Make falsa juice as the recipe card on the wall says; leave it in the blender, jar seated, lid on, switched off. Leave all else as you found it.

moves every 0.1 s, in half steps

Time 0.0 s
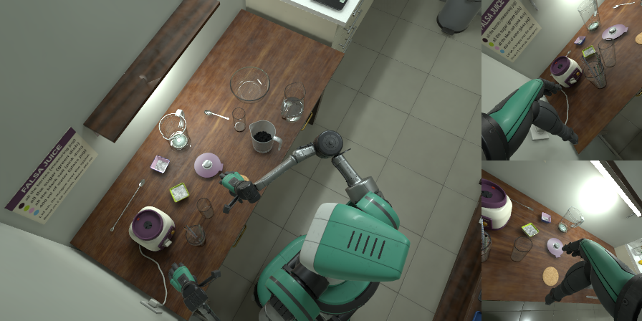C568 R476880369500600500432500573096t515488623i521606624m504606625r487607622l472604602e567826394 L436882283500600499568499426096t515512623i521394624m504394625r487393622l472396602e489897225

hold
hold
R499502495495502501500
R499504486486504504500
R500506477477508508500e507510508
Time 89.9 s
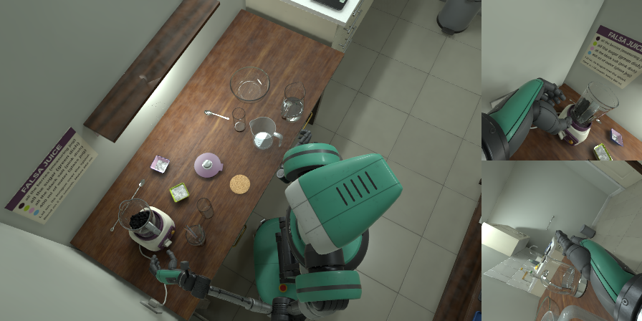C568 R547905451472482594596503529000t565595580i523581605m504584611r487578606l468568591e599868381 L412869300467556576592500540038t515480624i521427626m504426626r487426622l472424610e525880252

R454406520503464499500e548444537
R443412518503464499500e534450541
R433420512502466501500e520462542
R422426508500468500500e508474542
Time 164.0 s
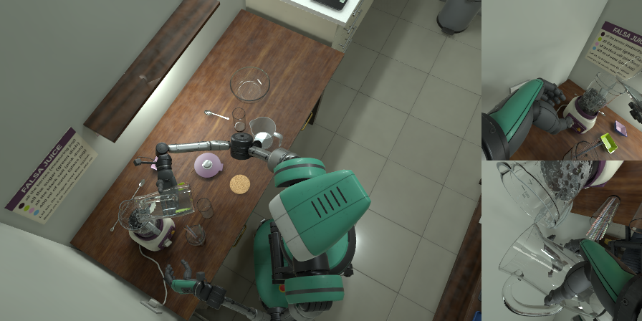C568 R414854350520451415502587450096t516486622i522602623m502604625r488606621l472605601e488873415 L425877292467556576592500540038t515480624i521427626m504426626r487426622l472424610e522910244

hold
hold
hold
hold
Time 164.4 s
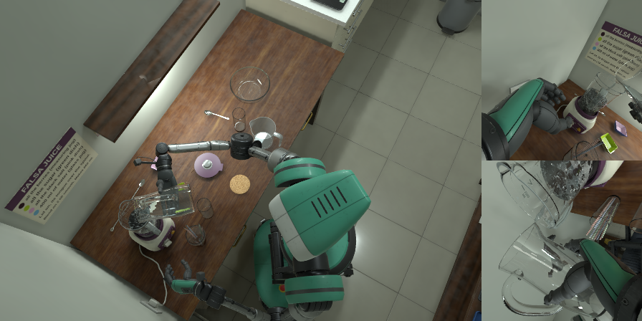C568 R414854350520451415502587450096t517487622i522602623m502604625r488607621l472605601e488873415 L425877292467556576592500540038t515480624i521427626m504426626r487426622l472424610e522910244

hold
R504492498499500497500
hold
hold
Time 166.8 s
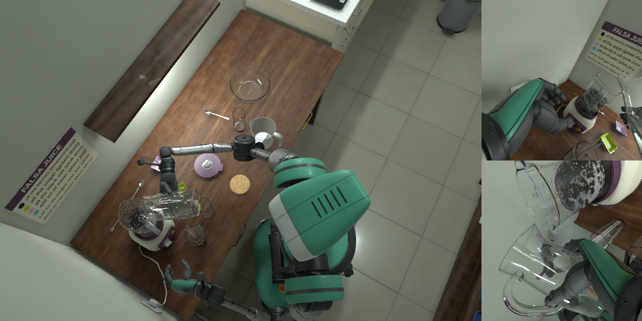C568 R417863351535455417476581446096t515486622i521601623m502604625r488607621l472605601e490878415 L425877292467556576592500540038t515480624i521427626m504426626r487426622l472424610e522910244

R503502499498500508500t505571492l500499501
hold
R504494498
Rt504570491l500495503
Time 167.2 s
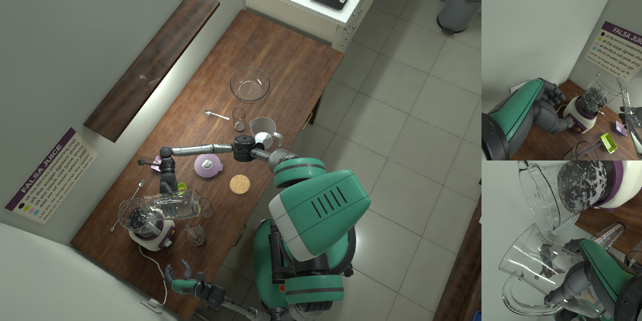C568 R417863351536456418474580446096t517487622i521602623m502604625r488606621l472607601e491878414 L425877292467556576592500540038t515480624i521427626m504426626r487426622l472424610e522910244

hold
hold
hold
hold
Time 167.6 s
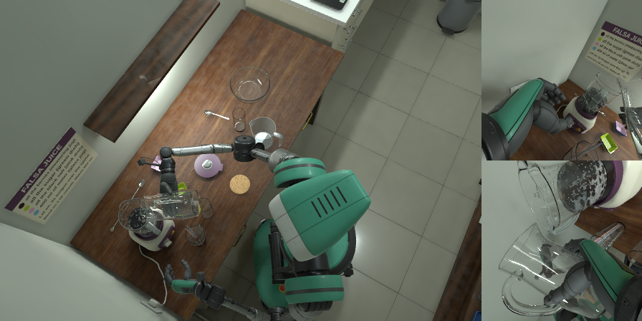C568 R417863351536456418474580446096t517486622i521601623m502604625r487606622l471605602e491878414 L425877292467556576592500540038t515480624i521427626m504426626r487426622l472424610e522910244

hold
hold
hold
hold
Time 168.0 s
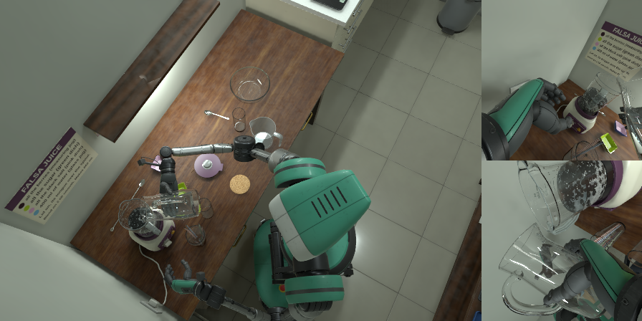C568 R417863351536456418474580446096t518486622i521602623m502604625r487606622l471605602e491878414 L425877292467556576592500540038t515480624i521427626m504426626r487426622l472424610e522910244

Rt501571491l501497501
hold
Rl501499501
Rl500501500
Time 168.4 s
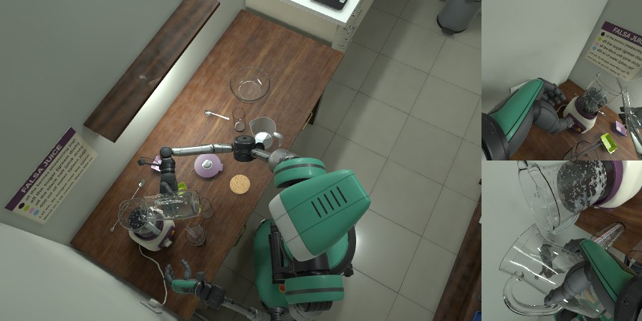C568 R417863351536456418474580446096t516486622i521602623m502604625r487606621l472606601e491878414 L425877292467556576592500540038t515480624i521427626m504426626r487426622l472424610e522910244

hold
Rl500496502
hold
hold
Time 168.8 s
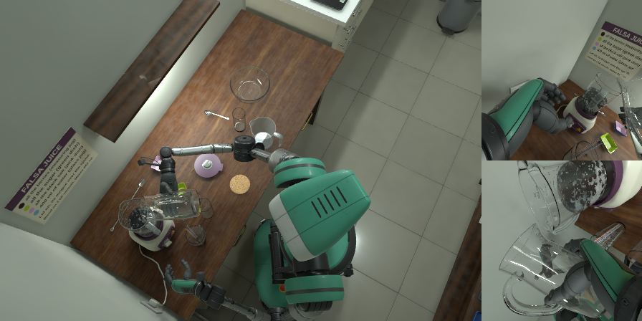C568 R417863351536456418474580446096t516486622i521602623m502604625r487607621l472605602e491878414 L425877292467556576592500540038t515480624i521427626m504426626r487426622l472424610e522910244

Rt503571491l500499500
hold
hold
hold
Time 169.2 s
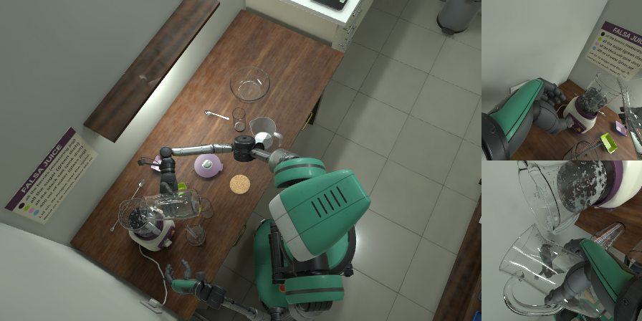C568 R417863351536456418474580446096t516486622i521602623m502604625r487607621l472605601e491878414 L425877292467556576592500540038t515480624i521427626m504426626r487426622l472424610e522910244

hold
hold
hold
hold
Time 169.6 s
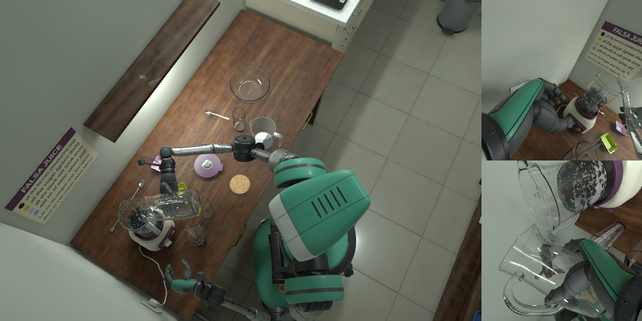C568 R417863351536456418474580446096t516486622i521602623m502604625r487607621l472605601e491878414 L425877292467556576592500540038t515480624i521427626m504426626r487426622l472424610e522910244

hold
Rt505571491l499499501
hold
hold
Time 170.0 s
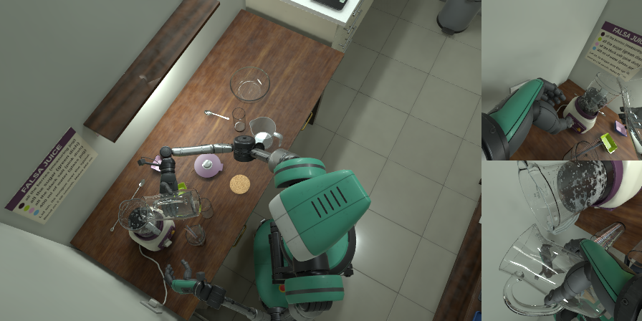C568 R417863351536456418474580446096t516486622i521602623m502604625r487607621l471605601e491878414 L425877292467556576592500540038t515480624i521427626m504426626r487426622l472424610e522910244

hold
hold
hold
hold
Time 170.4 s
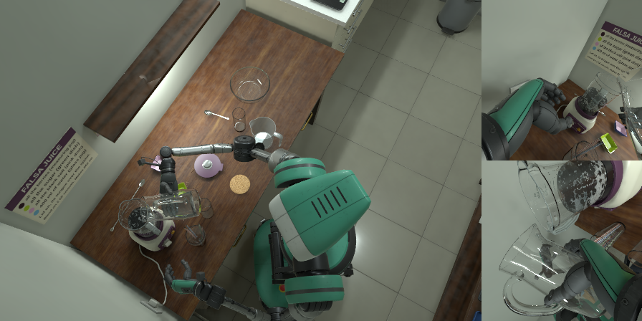C568 R417863351536456418474580446096t517486622i521602623m502604625r487607621l471605601e491878414 L425877292467556576592500540038t515480624i521427626m504426626r487426622l472424610e522910244

hold
hold
hold
hold
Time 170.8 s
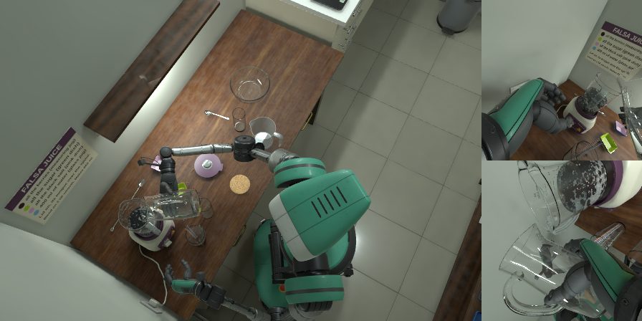C568 R417863351536456418474580446096t517486622i521602623m502604625r487607621l471605601e491878414 L425877292467556576592500540038t515480624i521427626m504426626r487426622l472424610e522910244

hold
R505490499500500504500
R509484501498500511500
R514480508497500517500
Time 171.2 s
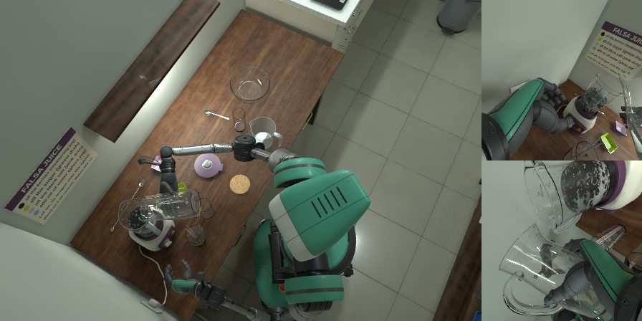C568 R418862351538457418470578445096t517486622i521602623m502604625r487607621l471605601e491878415 L425877292467556576592500540038t515480624i521427626m504426626r487426622l472424610e522910244

R518480517496500523500
R527480534494500527500
R537480549495500529500e532500537
R544482560494502531500e543500546
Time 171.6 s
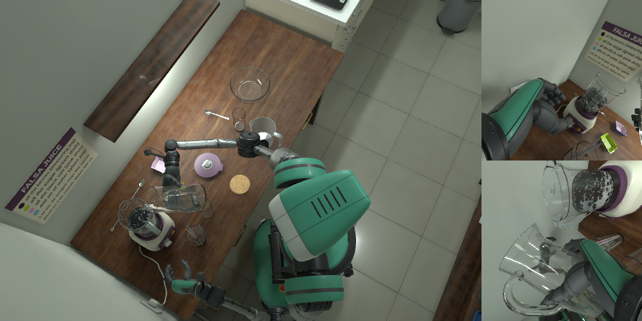C568 R423860357545463419457570443096t517486622i521602623m502604625r487607621l471605601e495879419 L425877292467556576592500540038t515480624i521427626m504426626r487426622l472424610e522910244

R547482566495504532500e551500548
R550482570494510531500e562502552
R552482569495514529500e572498555
R556484571497516529500e581494556
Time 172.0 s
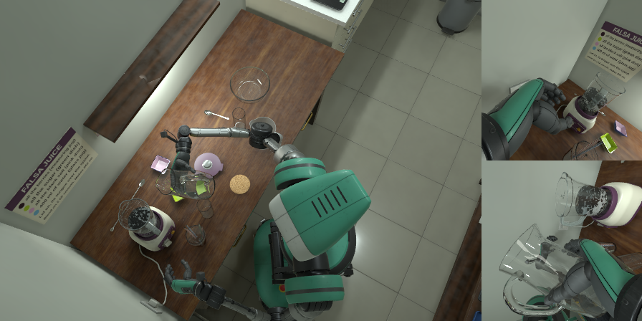C568 R433857371548471417438556445096t516486622i521602623m501604625r487607621l471605601e508879430 L425877292467556576592500540038t515480624i521427626m504426626r487426622l472424610e522910244

R559482573499516530500e586486554
R562482573499518530500e589496542
R564482574498520527500e590512524
R566486577499520525500
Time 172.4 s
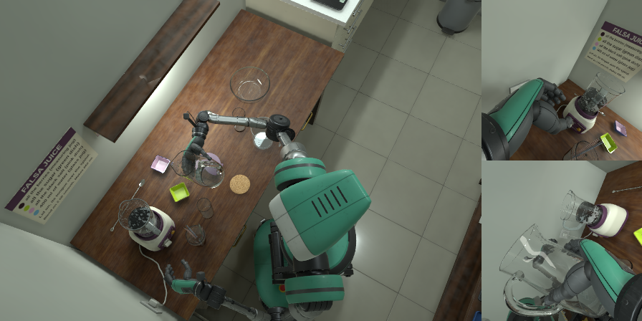C568 R447855387540483410419539456096t516486622i521602623m501604625r487607621l471605601e527879438 L425877292467556576592500540038t515480624i521427626m504426626r487426622l472424610e522910244

R568486578501520526500
R570488579502522524500
R571488580502524524500
R573490581503522523500
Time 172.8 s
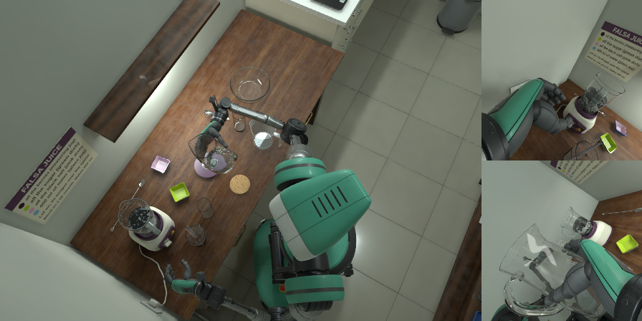C568 R460854403528492404407523471096t516486622i521602623m501604625r487606621l471605601e544886436 L425877292467556576592500540038t515480624i521427626m504426626r487426622l472424610e522910244

R574490580504522521500
R574494580505524519500
R574496580505524519500
R574498580506524517500
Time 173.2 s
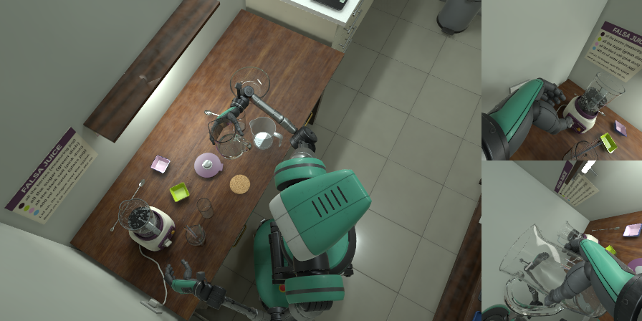C568 R475853419511500401401510489096t516486622i521601623m501604625r487606621l471605601e555893430 L425877292467556576592500540038t515480624i521427626m504426626r487426622l472424610e522910244

R575498578505524515500e543518474
R575500578504526509500e547508479
R575502578501526505500e546504480
R575504578501526503500e539504481
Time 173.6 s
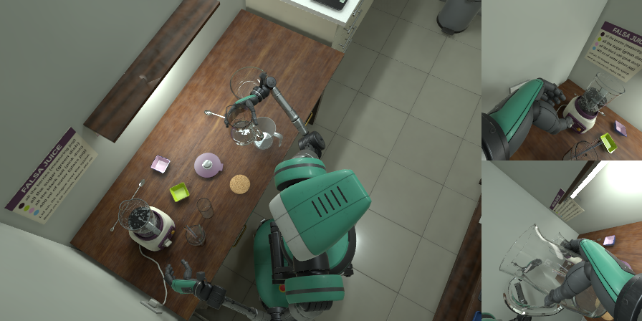C568 R488854432495504400400503505096t516486622i521601623m501604625r487606621l471605601e565895425 L425877292467556576592500540038t515480624i521427626m504426626r487426622l472424610e522910244

R576508576499526502500e534504481
R574510575498528499500e532502481
R575512573497528498500e531498483
R575516573497528498500e530498485
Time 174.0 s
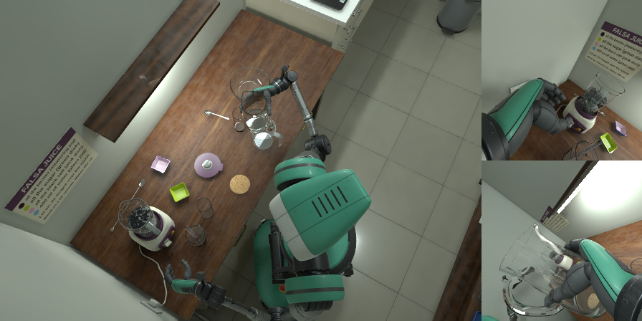C568 R504856450473505404404502527096t516486622i521601623m501604625r487606621l471605601e571895422 L425877292467556576592500540038t515480624i521427626m504426626r487426622l472424610e522910244

R575520573498530499500e529496486
R575524573498532499500e526496487
R575524571498532499500e521496487
R575530571497532498500e523494488
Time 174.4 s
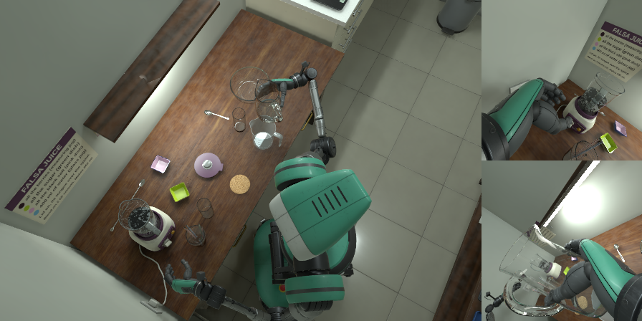C568 R519861465452505412412502548096t516486622i521601623m501604625r487606621l471605601e576894419 L425877293467556576592500540038t515480624i521427626m504426626r487426622l472424610e522910244

R572534567497534498500e523494488
R571538564498536499500e520498486
R568540562497536501500e518498485
R564546558497536501500
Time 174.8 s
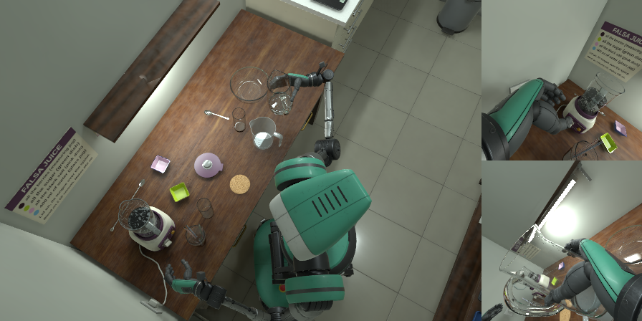C568 R532868479432505427427501568096t516486622i521601623m501604625r487606621l471605601e581892417 L425877293467556576592500540038t515480624i521427626m504426626r487426622l472424610e522910244

R560550553497536498500
R554554547497536498500
R549556542497536501500
R545562538497536501500
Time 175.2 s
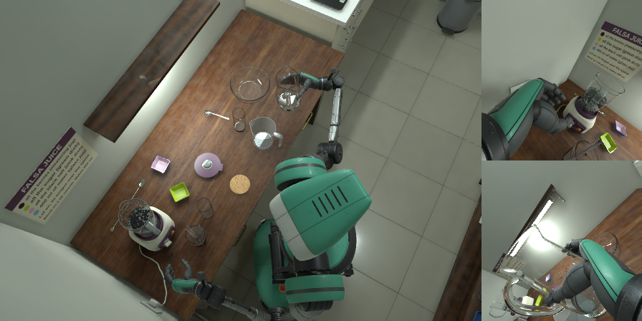C568 R542880490416505446446501584096t516486622i521601623m501604625r487606621l471605601e583894414 L425877293467556576592500540038t515480624i521427626m504426626r487426622l472424610e522910244

R540564535498536499500
R534568529498536499500
R529570521498536499500
R523574516497534501500
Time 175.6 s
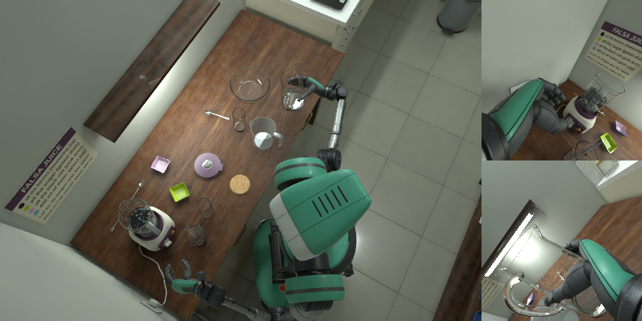C568 R549894497405505469469502595096t516486622i521601623m501604625r487606621l471605601e582898408 L425877293467556576592500540038t515480624i521427626m504426626r487426622l472424610e522910244

R518574513497534501500
R512572507500532500500
R505568503500530500500
R503560499500522500500e468530472
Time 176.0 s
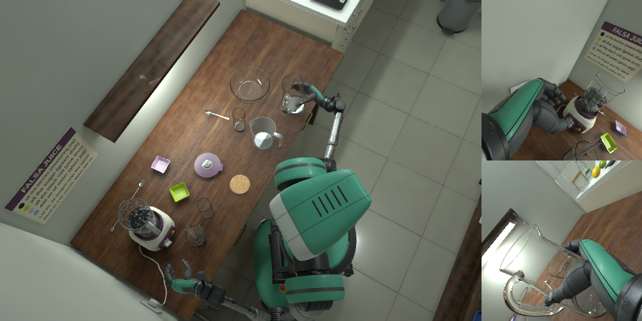C568 R551910500400504491491502600096t516486622i521601623m501604625r487606621l471605601e577905400 L425877293467556576592500540038t515480624i521427626m504426626r487426622l472424610e522910244

R499552497498516499500e472522484
R499544497e481510496
R499540497e491502504
R501530498t505572491i500450495m503462496r500491502l501499501e495500509
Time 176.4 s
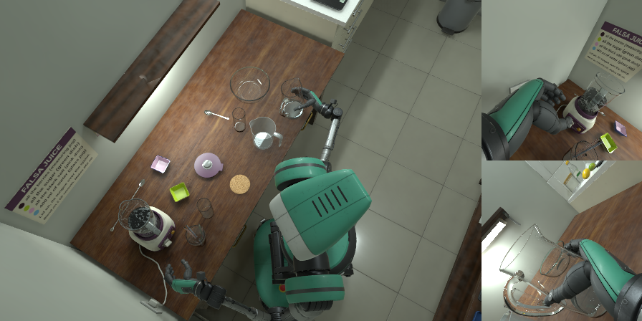C568 R551920500400505496496502600096t516486622i521601623m501604625r487606621l471605601e573908398 L425877293467556576592500540038t515480624i521427626m504426626r487426622l472424610e522910244

R499522497e498500508
R499514497e499498506
R499514497l500496502e498498503
Re499500502
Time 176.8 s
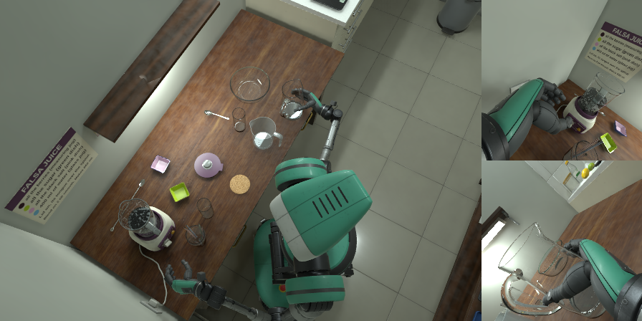C568 R552922500400504496496501600096t520485622i522601623m502604625r487606622l472605602e572908400 L425877292467556576592500540038t515480624i521427626m504426626r487426622l472424610e522910244

R497510498
Rt500572491l500501499
hold
Rt498573491
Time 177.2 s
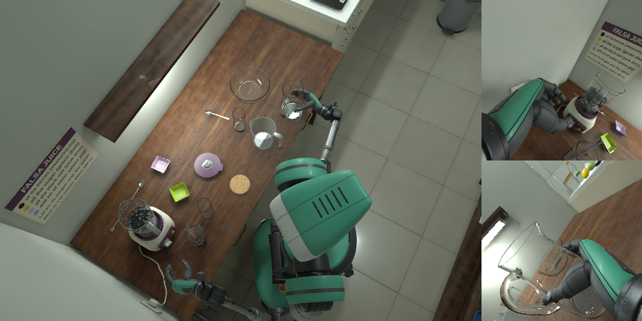C568 R552923500400504496496501600096t521485622i522601623m502603625r487605622l471604602e572908400 L425877292467556576592500540038t515480624i521427626m504426626r487426622l472424610e522910244

hold
Rt497573491
R497506501498500499500
hold
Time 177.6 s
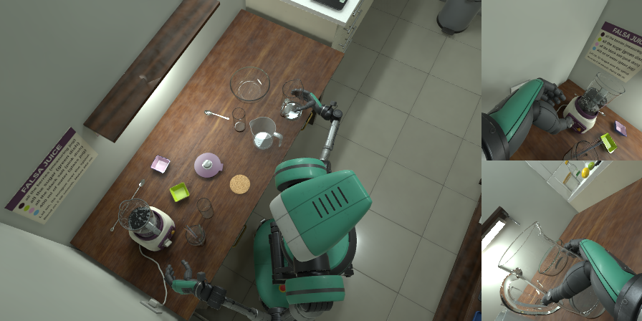C568 R552923500400504496496501600096t520485622i522601623m502603625r487605622l471604602e572908400 L425877292467556576592500540038t515480624i521427626m504426626r487426622l472424610e522910244

Rt496573490r501492501
hold
hold
R501510498499500502500
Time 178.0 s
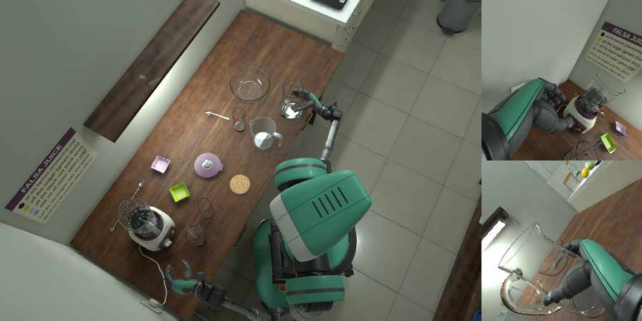C568 R552923500400504496496501600096t519485622i522601623m502604625r488606621l471604602e572908400 L425877292467556576592500540038t515480624i521427626m504426626r487426622l472424610e522910244

R504512498501500505500
R504512498501502505500
R504510498501502505500
R501510498t497573490m503463495r500491502
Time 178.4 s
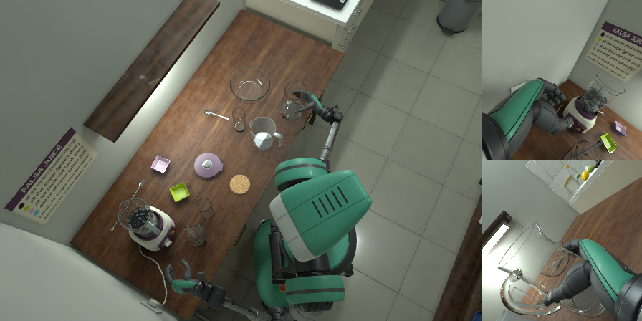C568 R553923499400498496496499600096t518485622i523601623m502604625r488606621l471604602e571908401 L425877292467556576592500540038t515480624i521427626m504426626r487426622l472424610e522910244

hold
hold
hold
R499498502499500497500
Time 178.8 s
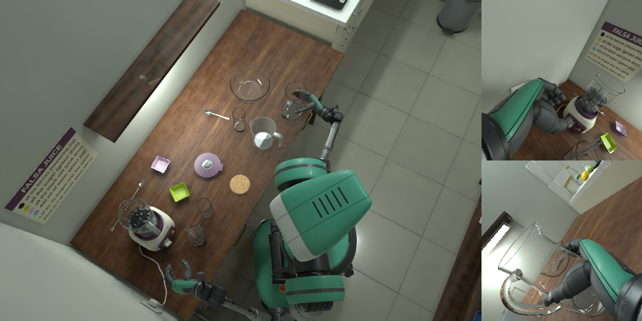C568 R553924499400498496496499600096t517485622i523601623m503604625r489606621l471604602e571908401 L425877292467556576592500540038t515480624i521427626m504426626r487426622l472424610e522910244

hold
hold
hold
hold
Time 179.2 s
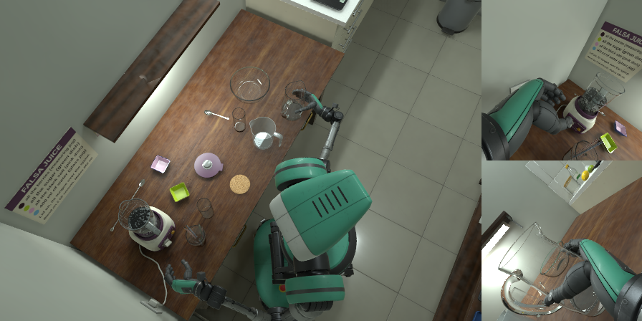C568 R553923499400499496496499600096t516486622i523601623m503604625r488606621l471604602e571908401 L425877292467556576592500540038t515480624i521427626m504426626r487426622l472424610e522910244

R500496500
hold
hold
Rt501573490
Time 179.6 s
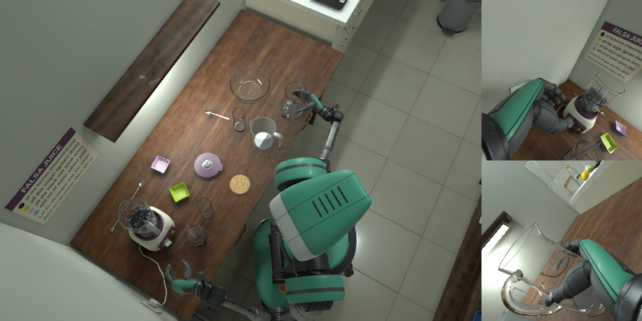C568 R553923499400499496496499600096t516486622i523601623m503604625r488607621l471604601e572908401 L425877292467556576592500540038t515480624i521427626m504426626r487426622l472424610e522910244

R498500499500500500500t500560497i498460499m502472499r500492502
Rt499523504i499484502m501488501r500497501
R498500499t499499500i500501500m500500501r500501500
R498500499t500498500m500501500l500501499
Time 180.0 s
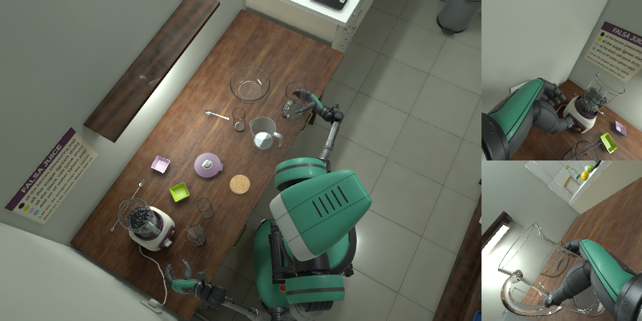C568 R554923499400499496496499600096t516484621i523602623m503605625r488607621l471605601e572908401 L425877292467556576592500540038t515480624i521427626m504426626r487426622l472424610e522910244

Rt500499500i500502500m500502500r500502499l500503498
Rt501500500i500502500m500502500r500502499l500504498
Rt500499499i500504500m500504498r500505497l500506497
Rt500495497i499511497m501509495r500509494l500510492
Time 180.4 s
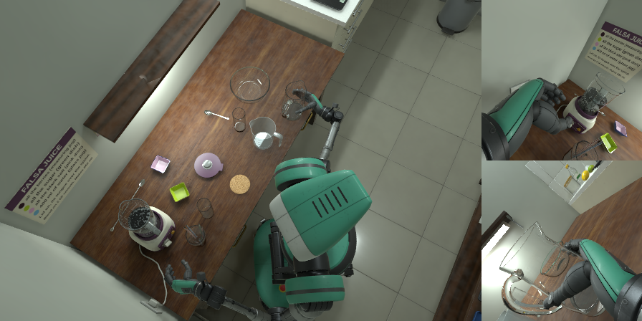C568 R553923499400499496496499600096t516482621i523607622m503608624r488610620l471610599e572908401 L425877292467556576592500540038t515480624i521427626m504426626r487426622l472424610e522910244

Rt499492495i499513494m501513492r500512492l499513488
Rt498489492i499513491m501515489r499514489
Rt498487489i499513489m500514488
Rt499490491i500511490r499509493l499505494
